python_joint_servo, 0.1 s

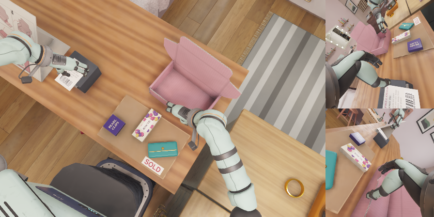R joints 55 57 -41 106 112 -76 -7, 484 -137 104, 6 4 -100, 21 98 5, 67, tips 12 -1 104, 18 79 105, 3 79 105. L joints 53 89 -41 119 125 -59 -5, 442 238 170, 4 -7 -100, -50 87 -8, 46, tips 13 -10 104, 18 -69 105, 3 -69 105. Torso joints 260. Base. Camera 274 -161 976, 23 9 -97, 45 -89 2
right.servo_j([0.966, 1.002, -0.720, 1.851, 1.954, -1.324, -0.122])
right.gripper.move(0.067)
right.move_thumb(0.012, -0.001, 0.104)
right.move_index(0.018, 0.079, 0.105)
right.move_middle(0.003, 0.079, 0.105)
left.servo_j([0.924, 1.553, -0.718, 2.074, 2.175, -1.034, -0.091])
left.gripper.move(0.046)
left.move_thumb(0.013, -0.010, 0.104)
left.move_index(0.018, -0.069, 0.105)
left.move_middle(0.003, -0.069, 0.105)
torso.move(0.260)
base.move(0.000, 0.000, 0.000)

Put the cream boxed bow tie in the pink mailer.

right.servo_j([0.965, 1.010, -0.719, 1.874, 1.946, -1.320, -0.108])
right.gripper.move(0.068)
right.move_thumb(0.012, 0.000, 0.104)
right.move_index(0.018, 0.080, 0.105)
right.move_middle(0.004, 0.079, 0.105)
left.servo_j([0.912, 1.574, -0.710, 2.091, 2.181, -1.020, -0.099])
base.move(0.001, 0.000, 0.000)
